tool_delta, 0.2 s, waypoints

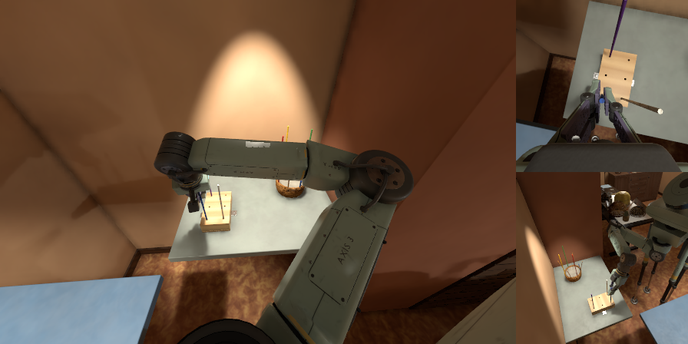R -187 401 390, -13 89 43, 96 1 27, 5. Base. Head -24 38. Camera 576, 0 62 79, 100 0 0

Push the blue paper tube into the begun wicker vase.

R500500500500500500495 B500500500
